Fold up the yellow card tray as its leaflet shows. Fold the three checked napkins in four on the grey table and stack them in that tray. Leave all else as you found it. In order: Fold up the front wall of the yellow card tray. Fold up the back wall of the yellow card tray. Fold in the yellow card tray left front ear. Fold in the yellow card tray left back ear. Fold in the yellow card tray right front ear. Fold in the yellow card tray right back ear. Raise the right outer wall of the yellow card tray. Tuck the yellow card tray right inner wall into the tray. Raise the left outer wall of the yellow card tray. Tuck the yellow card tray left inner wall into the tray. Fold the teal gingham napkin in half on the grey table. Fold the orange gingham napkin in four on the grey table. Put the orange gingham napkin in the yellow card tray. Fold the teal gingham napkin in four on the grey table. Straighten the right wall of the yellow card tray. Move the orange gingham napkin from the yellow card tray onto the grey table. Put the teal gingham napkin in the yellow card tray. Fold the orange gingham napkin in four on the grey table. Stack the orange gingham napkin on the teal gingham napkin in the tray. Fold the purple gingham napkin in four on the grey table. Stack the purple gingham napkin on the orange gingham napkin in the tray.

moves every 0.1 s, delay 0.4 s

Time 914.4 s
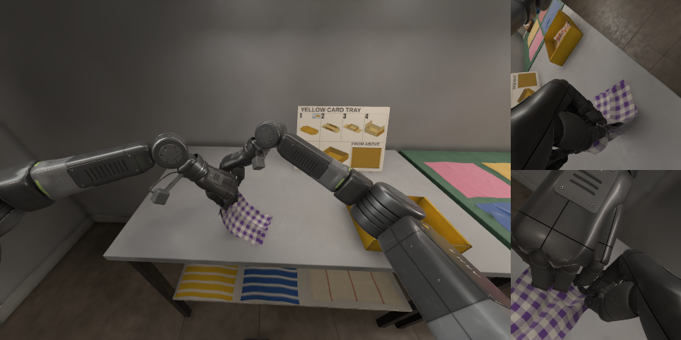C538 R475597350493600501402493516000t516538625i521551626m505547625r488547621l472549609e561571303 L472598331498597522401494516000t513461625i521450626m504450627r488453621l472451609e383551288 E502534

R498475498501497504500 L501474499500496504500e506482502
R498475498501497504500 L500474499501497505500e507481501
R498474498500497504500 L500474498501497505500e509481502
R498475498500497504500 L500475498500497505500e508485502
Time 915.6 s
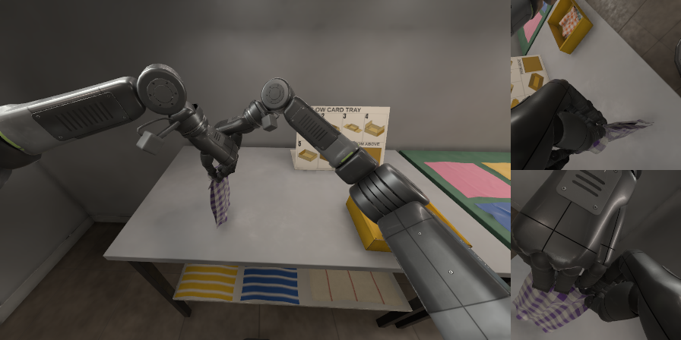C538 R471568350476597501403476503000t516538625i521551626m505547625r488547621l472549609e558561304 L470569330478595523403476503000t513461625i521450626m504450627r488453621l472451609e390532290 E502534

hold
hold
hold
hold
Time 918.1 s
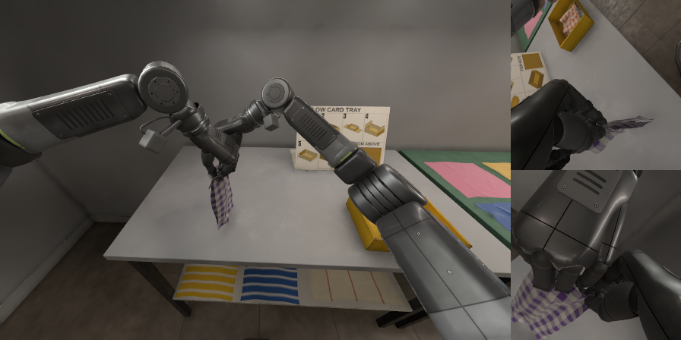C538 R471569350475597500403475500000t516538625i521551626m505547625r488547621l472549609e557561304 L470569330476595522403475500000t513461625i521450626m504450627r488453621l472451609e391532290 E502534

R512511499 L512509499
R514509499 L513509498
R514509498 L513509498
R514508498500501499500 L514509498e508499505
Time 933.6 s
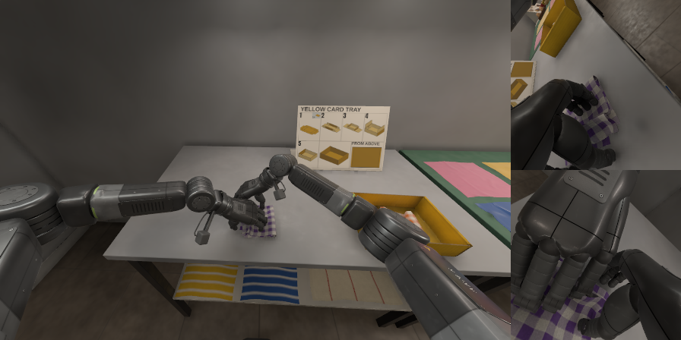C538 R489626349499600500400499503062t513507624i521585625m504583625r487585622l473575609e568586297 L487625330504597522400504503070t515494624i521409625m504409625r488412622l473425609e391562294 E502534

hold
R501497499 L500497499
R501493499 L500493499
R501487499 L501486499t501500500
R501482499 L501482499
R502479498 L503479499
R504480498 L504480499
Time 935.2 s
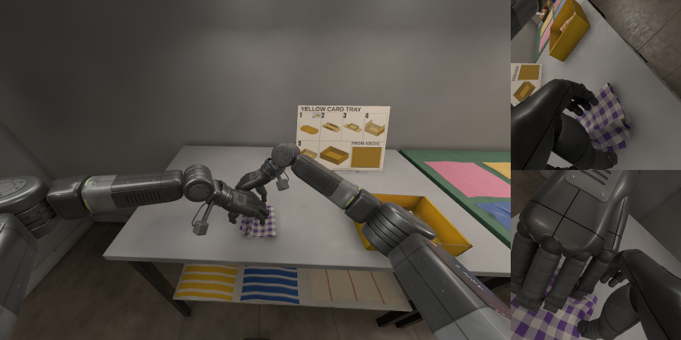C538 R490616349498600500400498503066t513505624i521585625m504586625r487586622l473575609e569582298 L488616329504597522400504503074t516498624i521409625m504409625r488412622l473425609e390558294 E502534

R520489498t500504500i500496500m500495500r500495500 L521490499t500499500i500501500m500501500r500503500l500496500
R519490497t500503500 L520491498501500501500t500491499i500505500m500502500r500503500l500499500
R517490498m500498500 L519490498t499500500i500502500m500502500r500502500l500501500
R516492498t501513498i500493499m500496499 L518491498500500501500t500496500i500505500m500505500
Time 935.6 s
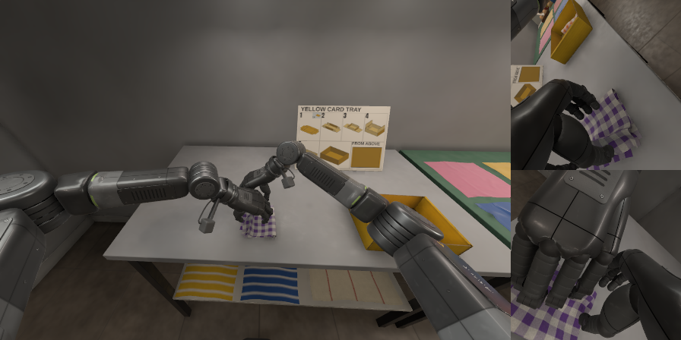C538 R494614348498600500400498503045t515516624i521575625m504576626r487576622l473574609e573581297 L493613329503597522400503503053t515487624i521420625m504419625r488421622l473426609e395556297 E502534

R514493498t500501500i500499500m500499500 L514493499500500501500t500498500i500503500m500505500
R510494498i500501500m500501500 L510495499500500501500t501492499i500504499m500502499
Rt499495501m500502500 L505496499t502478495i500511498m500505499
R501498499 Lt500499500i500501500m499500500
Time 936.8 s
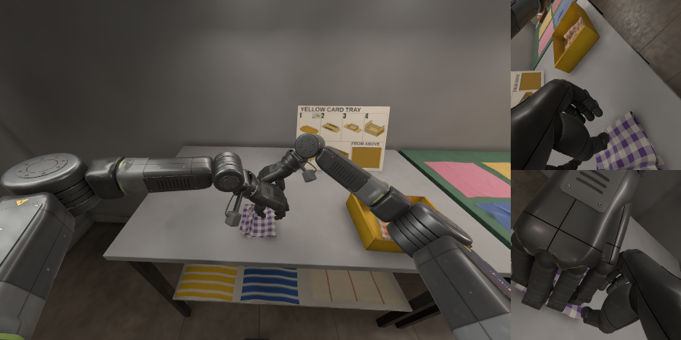C538 R506608348499600500400499504033t515523624i521570625m504571625r487571622l473574609e581579295 L505608329501597522400500503026t515472624i521432625m504430625r488428622l473426609e406552303 E502534

R497504499 L497505499500500502500
R497504499 L497505499
R497504499501500501500 L497504499500500502500
R498505499500500502500 L497504499
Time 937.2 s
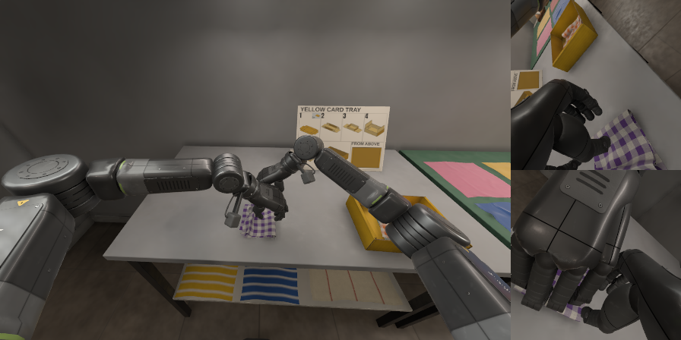C538 R505610348499600500400499503033t515523624i521571625m504571625r487571622l473574609e580580295 L504610329500597522400499503033t515477625i521429626m504429625r488428622l473426609e405553303 E502534

R498504499 L497504499
R498505499500500501500 L498505498501500501500
R497504499501500501500 L498505499501500502500
R497505498501500502500 L498505499500500502500
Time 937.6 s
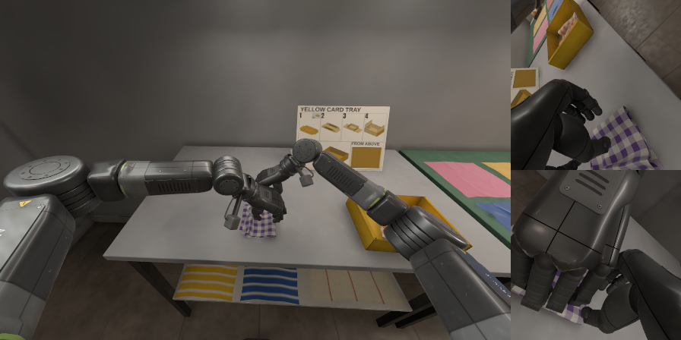C538 R504612348497600500400497503033t515523624i521571625m504571625r487571622l473574609e580582294 L503612329498597522400497503033t515477625i521429626m504429625r488428622l473426609e405554303 E502534

R497504499 L497504499
R498505499500500501500 L497504498500500501500e500498500
R498504499500500501500 L497505499
R498505499 L498505499500500502500
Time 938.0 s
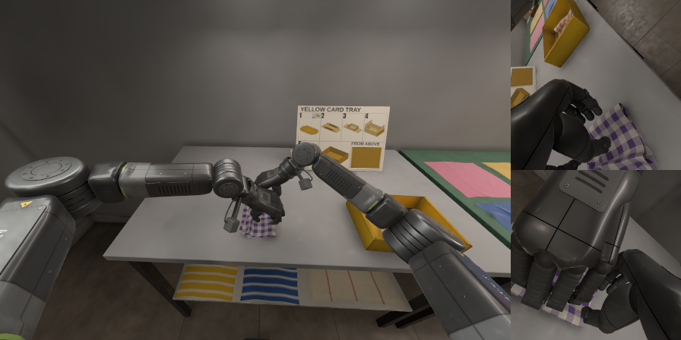C538 R503614348495600500400495503033t515523624i521571625m504571625r487571622l473574609e580583294 L502614329496597523400495503033t515477625i521429626m504429625r488428622l473426609e405554303 E502534

R498505499500500501500e500501500 L499505499
R498505499500500501500 L499505499
R499504499 L499505499
R499504499500500501500 L498505499
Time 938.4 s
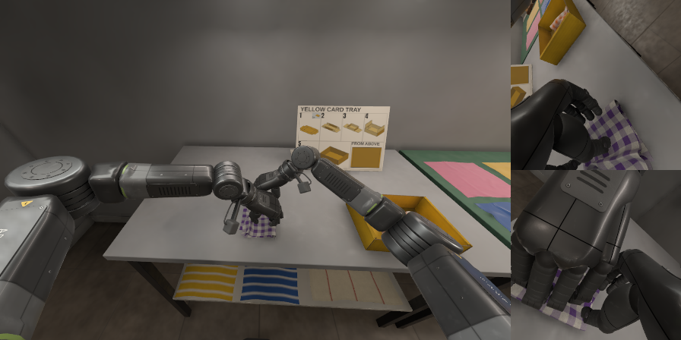C538 R502616347493600500400493503033t515523624i521571625m504571625r487571622l473574609e579585293 L501616329494597523400493503033t515477625i521429626m504429625r488428622l473426609e405554303 E502534

R499505499 L499505499
R499505499 L499505499
R499505499 L500505499
R500506499 L500505499
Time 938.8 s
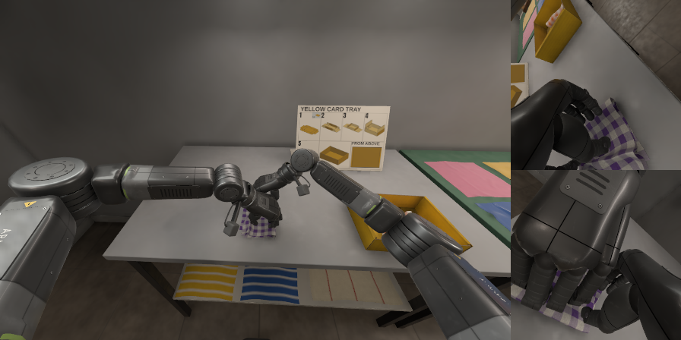C538 R501618347492600500400492503033t515523624i521571625m504571625r487571622l473574609e579586293 L500618329493597522400492503033t515477625i521429626m504429625r488428622l473426609e406555303 E502534

R500506499 L500505499
R500505499 L500505499
R500504499 L500505499
R500502499
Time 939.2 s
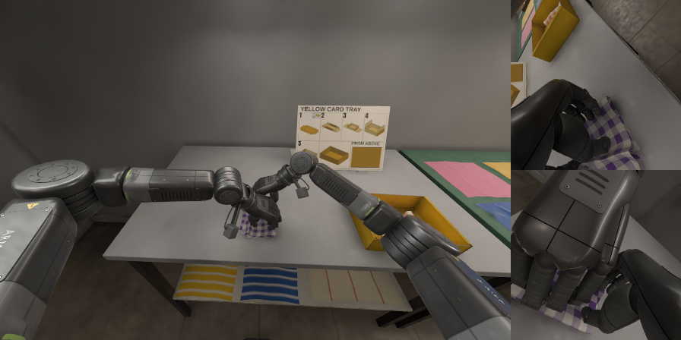C538 R501621347491600500400491503033t515523624i521571625m504571625r487571622l473574609e579587293 L500621329493597522400492503033t515477625i521429626m504429625r488428622l473426609e405556303 E502534

hold
L500499499
R500499499
hold
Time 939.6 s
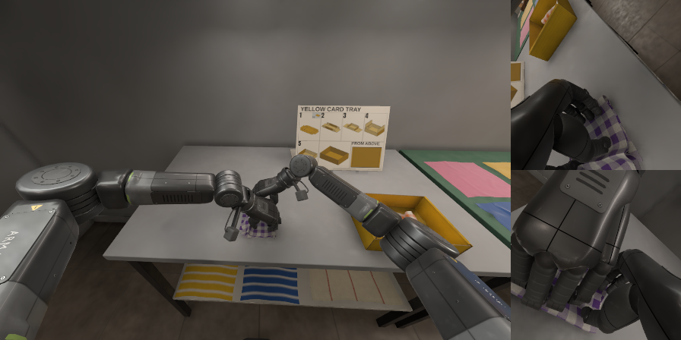C538 R501623347491600500400491503033t515523624i521571625m504571625r487571622l473574609e579588292 L500623329493597522400492503033t515477625i521429626m504429625r488428622l473426609e406558303 E502534

hold
R500500499 L500500499
L500501499
R500501499 L500502500
L500502500
hold
L499501499500500501500
hold
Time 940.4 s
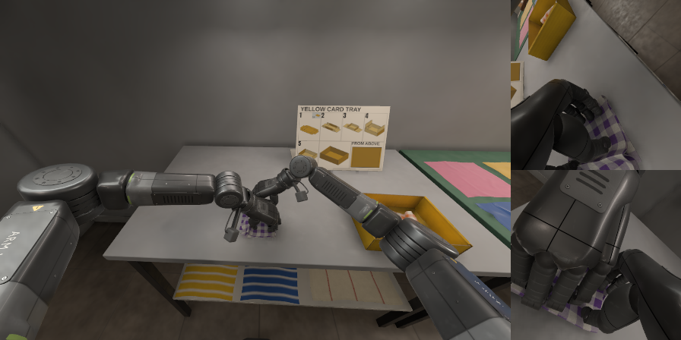C538 R501624347491600500400491503033t515523624i521571625m504571625r487571622l473574609e579589292 L500624329493597522400492503033t515477625i521429626m504429625r488428622l473426609e406558303 E502534

R500500499
Li501499500
hold
hold
R500500499 Li500499500
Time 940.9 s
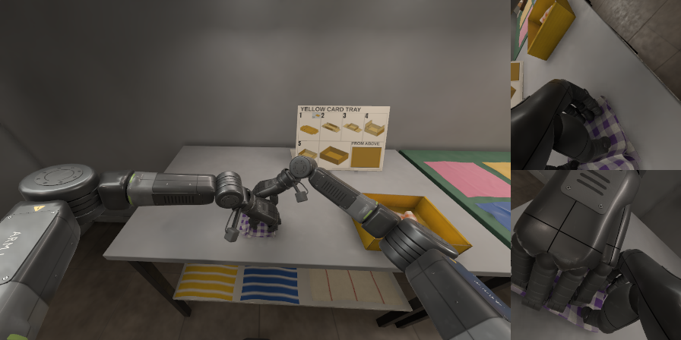C538 R501625348491600500400491503033t515523624i521571625m504571625r487571622l473574609e579589292 L500625329493597522400492503033t515477625i521430625m504429625r488428622l473426609e406558303 E502534

R499500499500500499500
R499501499500500498500
Li500499500
L500501499
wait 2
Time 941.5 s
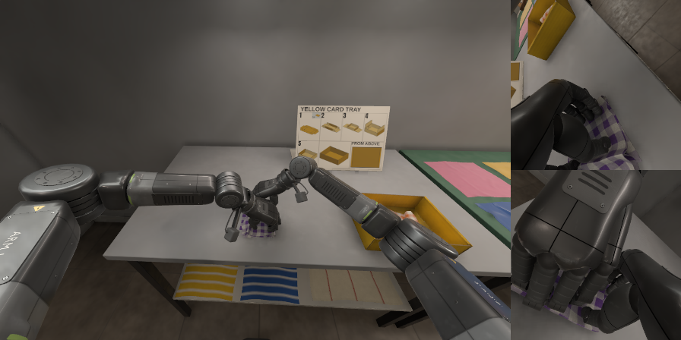C538 R501625347492600500400492503033t515523624i521571625m504571625r487571622l473574609e579589292 L500625329493597522400492503033t515477625i521429625m504429625r488428622l473426609e406558303 E502534

hold
Ri500513500m500512500r500512500l502504500 Li500498501
Ri500516501m501516503r501516501l502514498
Rm501516502r501516501l502514498
Ri500507501m500516501r500516499l500514497
Ri500506500m500516499r500515499l499509498
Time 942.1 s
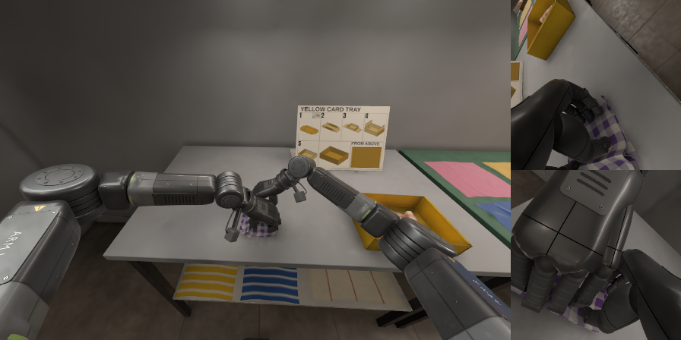C538 R500625348493600500400493503033t515523624i521571625m504571625r487571622l473574609e578588293 L500625329493597522400492503033t515477625i521429625m504429625r488428622l473426609e406558303 E502534

Ri500506500m500515498r500512499l499507498
Ri500506500m500512498r500508500l499505499
Rr500506500l499504499
Ri500505500r500505500l499504499
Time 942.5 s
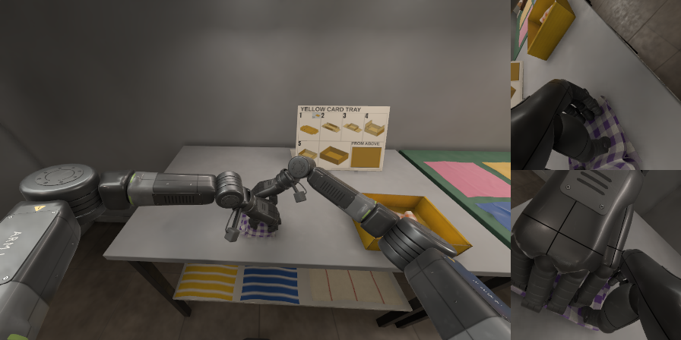C538 R500625348493600500400493503049t515524624i521586626m504589627r488590623l475589607e578588293 L500625329493597522400492503033t515477625i521430625m504429625r488428622l473426609e406558303 E502534

Ri500505500l499505498 Li501497501
Ri500505499l499505498
Ri500507499l499504498
Ri500507498
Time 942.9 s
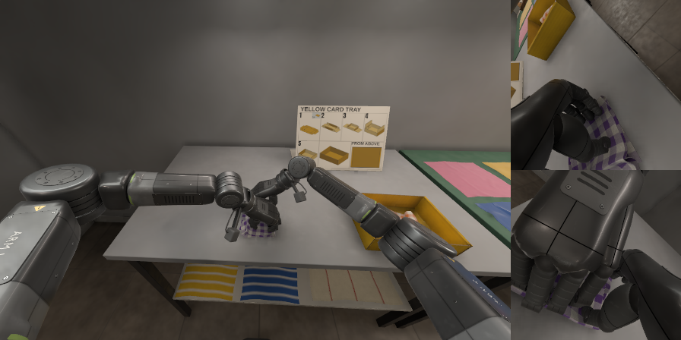C538 R500625348493600500400493503060t515524624i521593627m504605625r488604622l473597606e578588292 L500625329493597522400492503033t515477625i521430625m504429625r488428622l473426609e406558303 E502534

R500498499i500505499 L499500499
R500496499i500505498 L499498499
R500493500i500503499 L500495499i500497500
R500490500 L500492499
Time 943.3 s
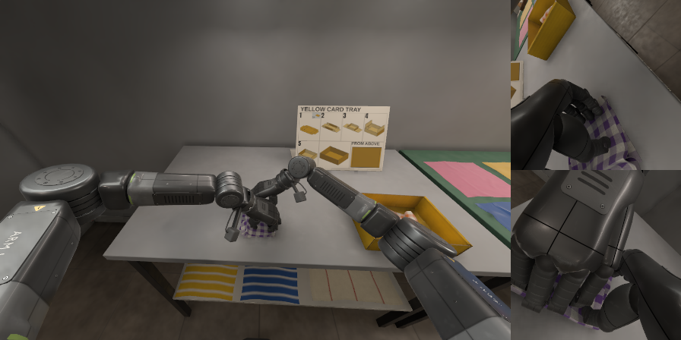C538 R500625348493600500400493503064t515524624i521600626m504606625r488607622l472603603e578588292 L500625329493597522400492503033t515477625i521430626m504429625r488428622l473426609e406558303 E502534

R501488499 L501489498i499500500
R501487498 L501487498i500502500
R501489499 L501489499
hold
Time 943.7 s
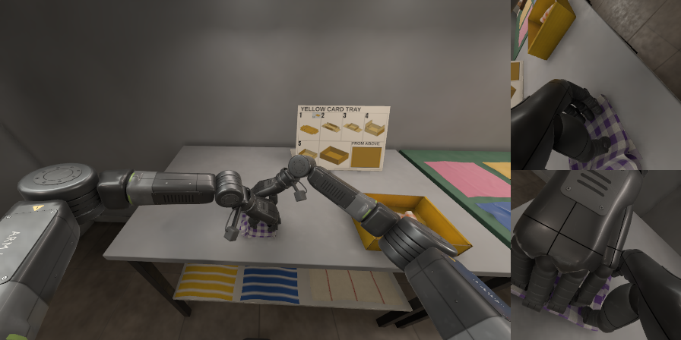C538 R500624347493600500400493503068t515523624i521605624m504606625r488607622l472604602e578588292 L500624329492597522400491503034t515477625i522427626m504429625r488428622l473426609e406558303 E502534

hold
R500499499
Rt500501500i500497501m500498500r500498500l500499500 Lt500499500i500502500m500501500r500501500l500501500
R502496499500500499500i500489501m500493500r500493500l500495503 L503496499500500499500
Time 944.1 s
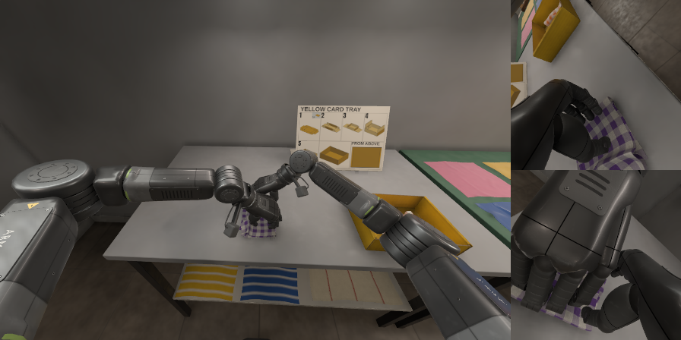C538 R501620347493600500400493503068t515523624i521605624m504606625r488607622l472604602e579586293 L500620329492597522400491503034t515477625i521428626m504429625r488428622l473426609e406556303 E502534

R506493499500500498500i500485501m500488500r500488500l500492504 L506492498500500497500
R509492499500500498500i500488500m500488500r500489499 L510491498500500496500
R511494498500500497500i500489500m500488500r500490499l501493503 L511494498500500496500
R511496498500500497500i500488500m500488500r500489500l501493503 L511497499500500497500
R511497499500500497500i500488500m500488500r500487500l500489502 L510498499501500497500
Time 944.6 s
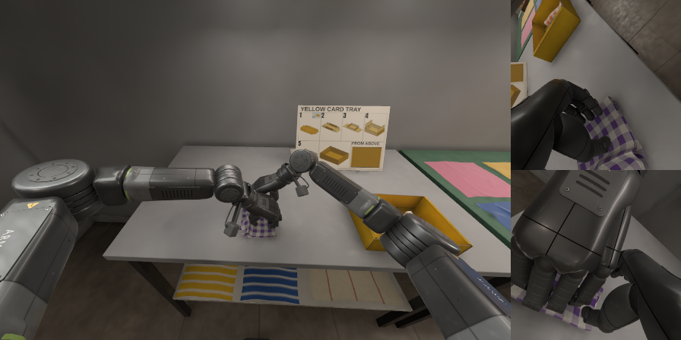C538 R501619347493600500400493503064t515523624i521601625m504604625r488604622l472602603e579586293 L500619329492597522400492503032t515477625i521430626m504430625r488429622l473427609e406556303 E502534

R509498499500500497500i500488500m500488500r500488500l500486501 L509498498501500497500
R507498499i500493500m500488500r500488500l500488500 L507499498
Ri500495500m500490500r500489500l500489500 L504499499500500499500
Ri500496500m500495500r500495500l500494500 L501499499500500499500
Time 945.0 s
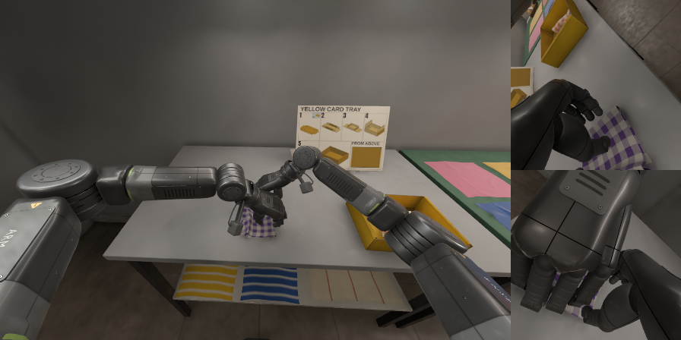C538 R505617347497600500400497503047t515524624i521584625m504588625r488590621l473593608e581584293 L505617329497598522400497503031t515476625i521430626m504430625r488429622l473427609e407556304 E502534

R500499499i500498500m500501500r500496500l500495500
Rt501508498i500495499m500499499l500498500
Rt500500499i500499500m500499500
Rt500505499i500497499m500497500
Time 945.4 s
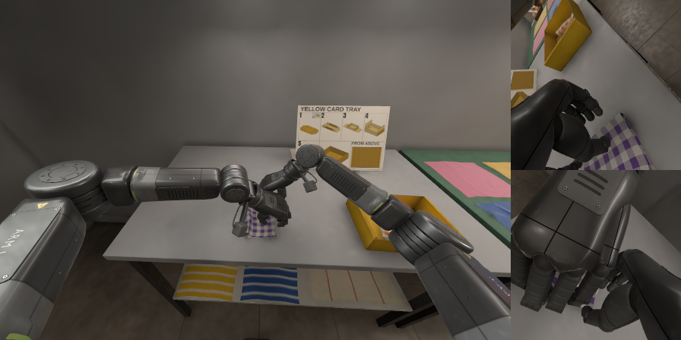C538 R508617347500600500400500503034t515524624i521573625m504573625r488574622l473577609e582583293 L508617328500597523400499503031t515476625i521430626m504430625r488429622l473427609e409557304 E502534

R500501500t500496501i500502500m500499500 L500501499
R500503500t500497501 L500503499
R500506499 L500506499500501500500
R500508499 L499507499
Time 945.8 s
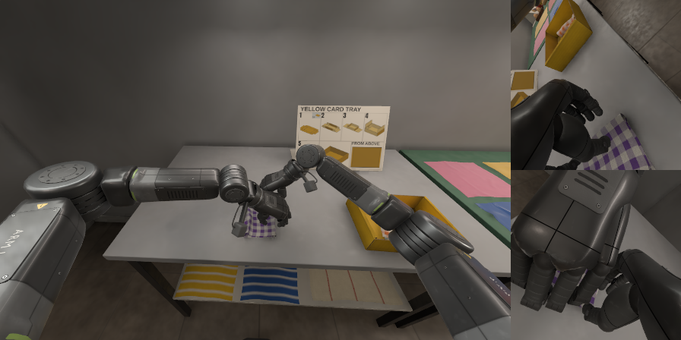C538 R508617347500600500400500503027t515528623i521568625m504571625r488570621l473572609e582583293 L508617328501597523400500503031t515476625i521430626m504430625r488429622l473427609e408557304 E502534

R500509499500501501500 L499509499
R499509499 L499509499
R500508499 L499509499500501500500
R500507499 L499508499
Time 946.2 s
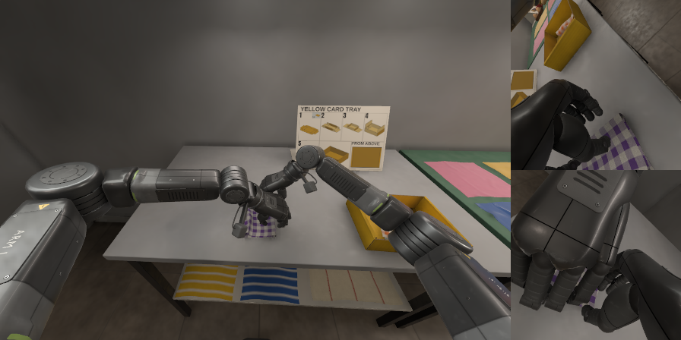C538 R508618347500600500400500503030t515525624i521570625m504570625r488570621l473572609e582584293 L508618328501597523400500503031t515476625i521430626m504430625r488429622l473427609e408558304 E502534

R500506499 L499506499
R499504499 L499504499
hold
hold
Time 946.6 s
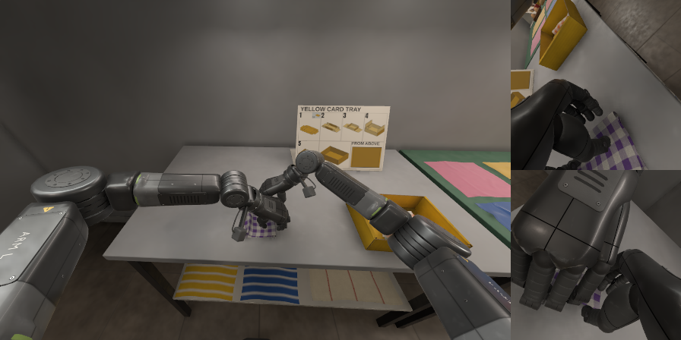C538 R508622347499600500400499504031t515524624i521570625m504570625r488570621l473572609e582586292 L507622328501597522400500504031t515476625i521430626m504430625r488429622l473427609e408561304 E502534

R500499499
hold
hold
R500500499 L500500500
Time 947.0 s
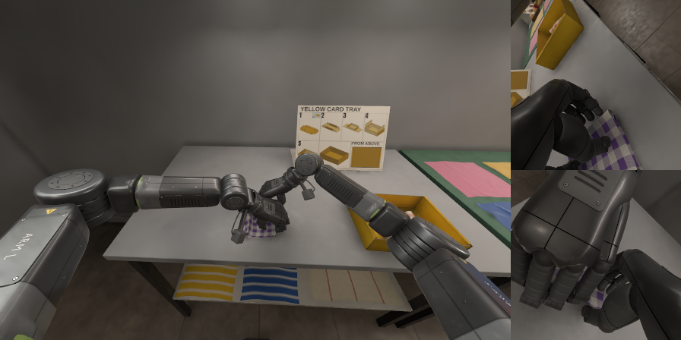C538 R508624347499600500400499504031t515524624i521570625m504570625r488570621l473572609e582587291 L507624328501597522400500505031t515476625i521430626m504430625r488429622l473427609e408562304 E502534

R500501499 L500501500
R500502499 L500503500
R500502499 L500503499
R499502499 L500503499
R499502499 L500503499
Li500499500
hold
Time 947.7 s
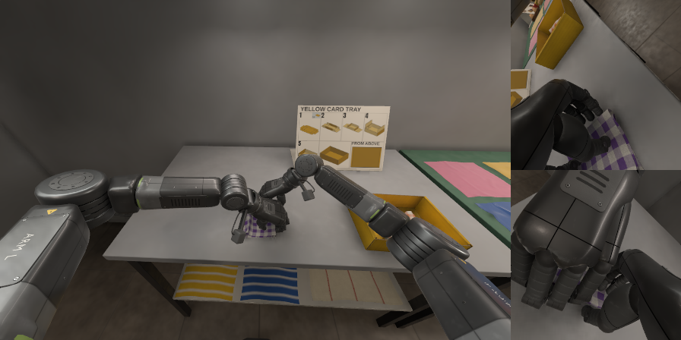C538 R508625347499600500400499504031t515524624i521570625m504570625r488570621l473572609e582587291 L507625329501597522400500504031t515476625i521430626m504430625r488429622l473427609e408562304 E502534

R500501499m500500501 L499502500i500498500
Ri501500501
R500501499500501500500m499501501 Li499497500
hold
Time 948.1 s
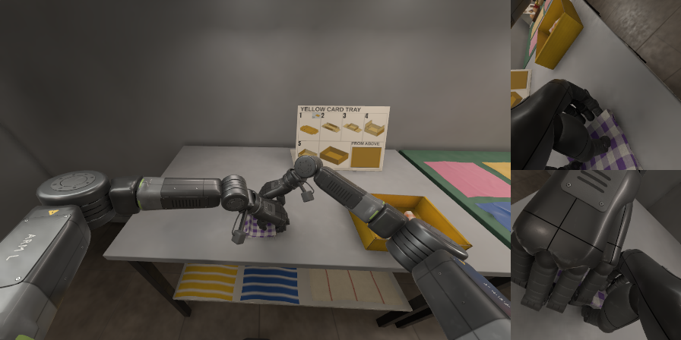C538 R508626348499600500400499504031t515524624i521570625m504570625r488570621l473572609e582588291 L507625329502597523400501505031t515476625i521432625m504430625r488429622l473427609e409563304 E502534

R501502499500500500500
Lt500500499
hold
Rt500503500i500496500m500497501r500496500l500496500 Lt500496500i501502501m500504500r500504500l500503500
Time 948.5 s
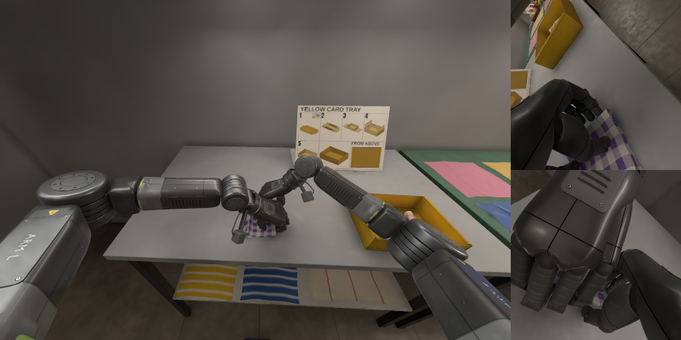C538 R508626348498600500400498505030t515524624i521569625m504569625r488570621l473572609e582588291 L507626329502597522400501505031t515476625i521431625m504430625r488429622l473427609e409563304 E502534

R500502499t500505500i500494500m500496500r500495500l500495500 Li501503501m500505500r500506500l500505500
R499502499m500495500l500495500 L498502499i501504501m500505500
R498502499t500504500i500494500m500495500r499495500l500495500 L496502499t500496500i500506500m500505500r500506500l500505500
R498502499t500504500i500494500m500495500r499495500l500495500 L495503499t500496500i500508499m500505500r500506500l500505500
R498502499i500494500m500495500r500495500l500495500 L495503499t500496500i500509499m500505500r500506500l500505500
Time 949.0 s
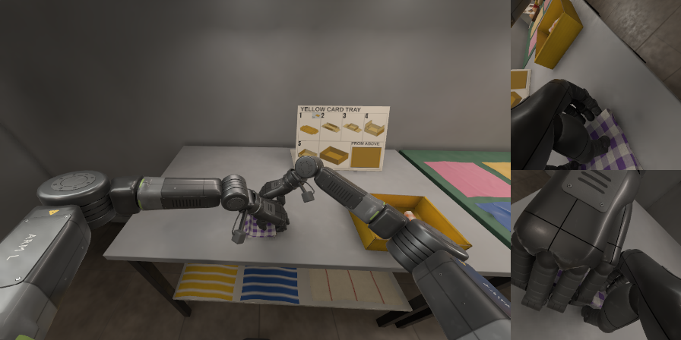C538 R508626348498600500400498505029t515525624i521569626m504569625r488569622l473572609e582588291 L507626329502597523400500505030t515476624i520430625m504431625r488430622l473428609e409563304 E502534

R498502499t500504500i500493500m500495500r500495500l500495500 L496503499t500496500i500507499m500505500r500506500l500505500
R498502499t500504500i500493499m500495500r500495500l500495500 L496502499t500496500i500506500m500505500r500506500l500505500
R498502499t500505500i500493499m500495500r500495500l500495500 L496502499t500496500i500506500m500506500r500506500l500505500
R498502499t500507499i500496499m500495500r500495500l500495500 L496503500t500495500i500506500m500506500r500506500l500505500
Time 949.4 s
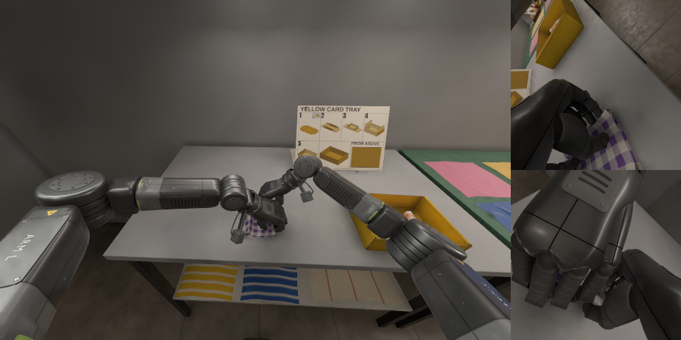C538 R507626348498600500400497505017t515530624i521562626m504562625r487563622l473565609e581588291 L507625329502597523400501505020t515470624i521434626m504437626r488438622l473434609e408563304 E502534

R498502500t500506499i500499499m500495500r500495500l500495500 L496503500t500495500i500508499m500506499r500506500l500505500
R498502500t500504499m500494500r500495500l500495500 L496503500t500495500i500508499m500506499r500506499l500505500
Ri500499500m500494500r500495500l500495500 L496503499t500494500i500508499m500506500l500506500
R499501499i499500500m500496500r500495500l500495500 Lt500494500i500507499m500505500l500506500
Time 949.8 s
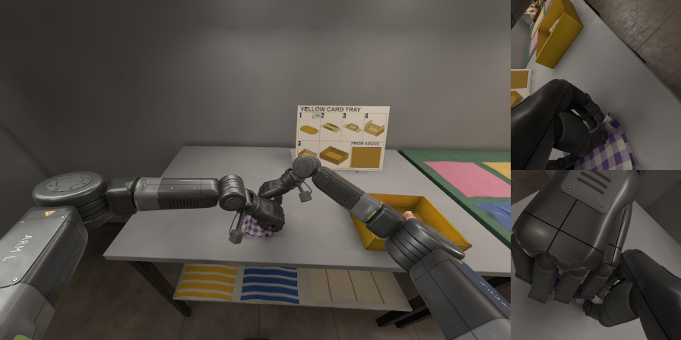C538 R506626348498600500400498505011t515531625i521557626m504557625r487557622l472559609e581588292 L506625329502597523400501505011t515467624i521440626m504443626r488444622l473440609e407563304 E502534

Rt500517495i499495498m501497498r500497500l500498500 Lt500493499i500506498r500501500
Rt502531489i499487495m501494496l500499500
Rt504541480i499481491m501490494 Lt502479491i499512495m501507496
Lt505466483i498519491m501510494
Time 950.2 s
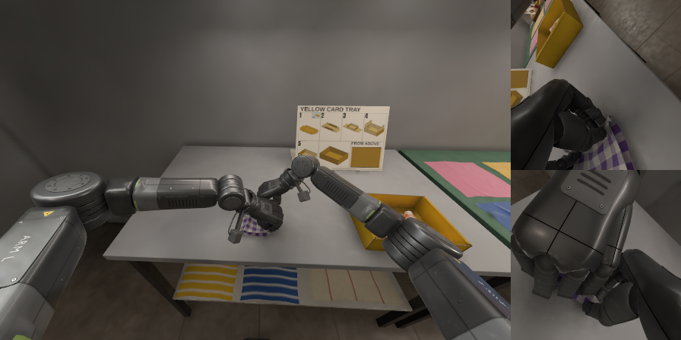C538 R505626348498600500400498505009t516530625i521555625m503552626r487551622l472553609e580588292 L505625329502597523400501505000t515462625i521446626m504449626r488452622l473446610e406563303 E502534

Rt503535481i499482491l500499500 Lt506460478i497523489m501512493
Ri498481491r500499500 L498503499
Rm502491495
R500502500
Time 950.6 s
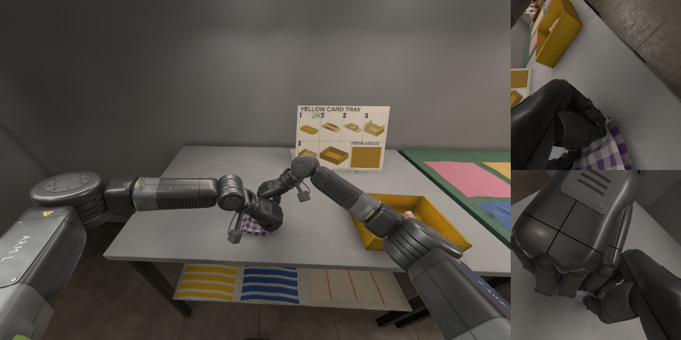C538 R505625348498600500400498505000t517539624i521553625m504550625r487548622l472550609e580588292 L505625329502597523400501505000t514461625i521448626m504451626r488453621l473451610e406563303 E502534

Rt504535482i500480491 Lm502511494
hold
hold
Rt504535481i499479491
Li496523489
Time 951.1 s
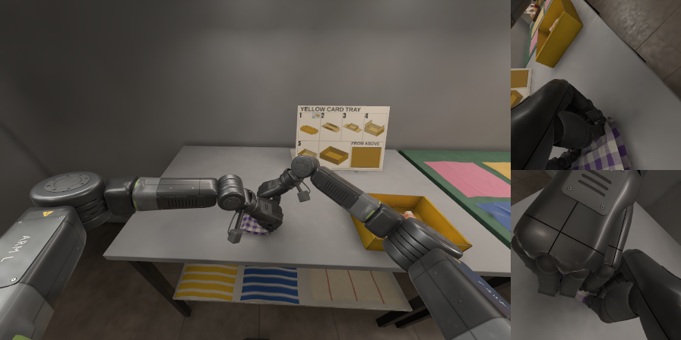C538 R505626348498600500400498505000t516540623i520554625m502548624r487547622l472549609e580588292 L505625330502597523400501505000t514459625i522448626m503452625r488454621l473451610e406563303 E502534

R500501499i499479490m503491495 L498502498
R501500499m503490496 L498501498
R501498500500500499500 L498498498t506461479i496523489
R501494500m501490495 L498495498
R500491499 L498492498500500501500
R500489499500500499500 L498490498t505467484i497520491m502509495
R500489499 L499489498500500501500t504475489i497516493m502507496
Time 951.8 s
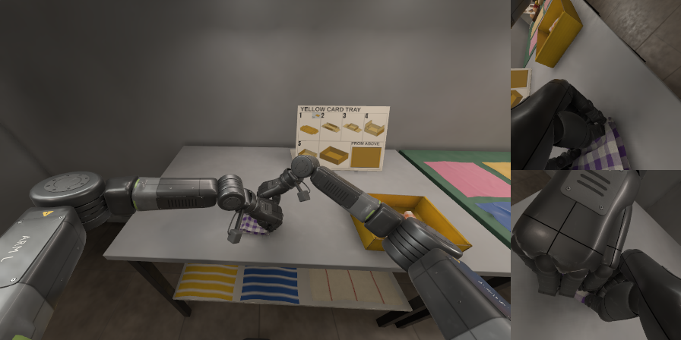C538 R505625348498600500400498505000t517540624i520554626m504549625r487547622l472549609e580588292 L505625329502597523400500505000t514459625i522449626m503453625r488454621l473451610e406563303 E502534

R499489499501500500500 L498490499t503480492i498513494m502506497
R498489499501500501500 L498490499500500502500i497512495
R497489499500500502500 L497489499500500502500
R496489500 L497489499500500502500
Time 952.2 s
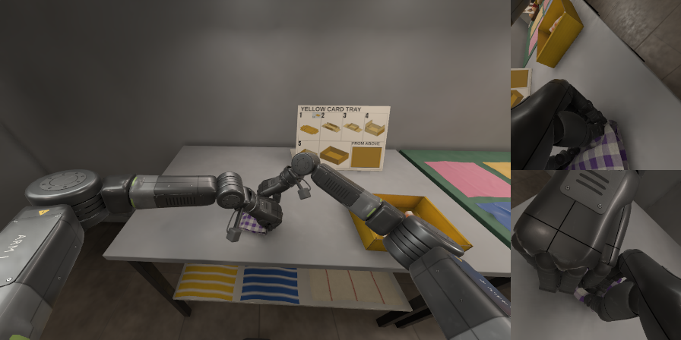C538 R505623347499600500400499505000t518540624i521554626m508549626r487547622l472549609e580586292 L504623329501597523400499505000t514458625i522449626m503453625r488454621l473451610e406561303 E502534

R497490500500500502500 L497490499
R497490499 L497491499500500502500
R497491499500500502500 L497491499
R497491499 L498491499
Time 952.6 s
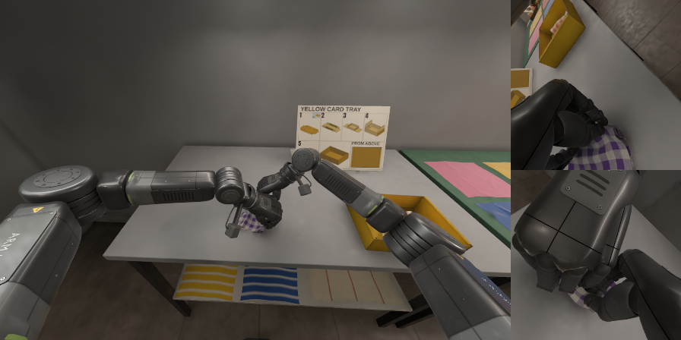C538 R505619347498600500400498505000t518540624i521554626m508549626r487547622l472549609e580585293 L503619329498597523400497505000t514457625i523450626m504451626r488454621l473451610e406559303 E502534

R498493499 L498493499500500501500
R499495499 L498495499
R500497499500500501500
hold
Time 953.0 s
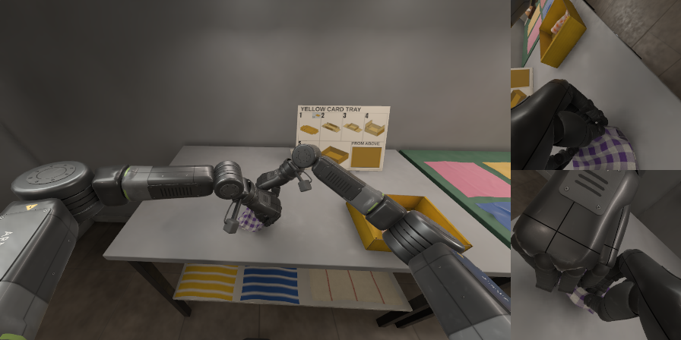C538 R503615347496600500400496505000t518540624i521554626m508549626r487547622l472549609e580584294 L502615329496597522400495505000t514457625i523450626m504451626r488454621l473451609e405556303 E502534

hold
hold
R499496499 L500495499
R499491499 L499491499
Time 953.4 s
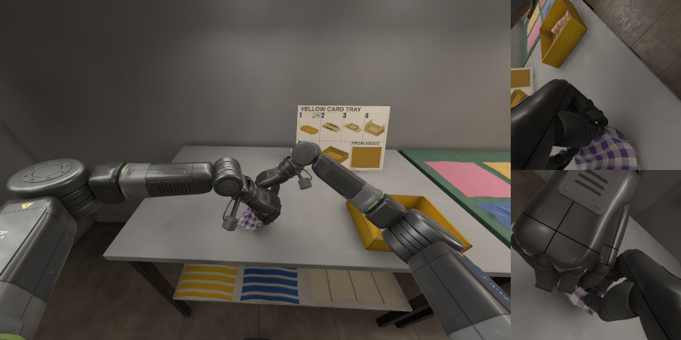C538 R503613347495600500400495504000t518540624i521554626m508549626r487547622l472549609e579584294 L501614329495597522400494505000t514457625i523450626m504451626r488454621l473451609e405555303 E502534

R498485499 L499485499
R497482498 L498483499
R497479498501500501500 L498480498500500501500e499486499
R498478497 L499478498
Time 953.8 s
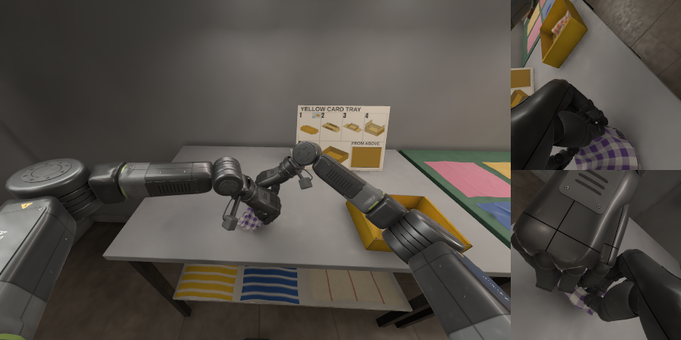C538 R503613347495600500400495505000t518540624i521554626m508549626r487547622l472549609e580584294 L501613329495597522400494505000t514457625i523450626m504451626r488454621l473451609e405555303 E502534

R501477497500501502500 L502476498
R504478497 L504477497500500501500
R507479498500500502500 L506478497500500502500
R509479497500500502500 L508479497500501503500
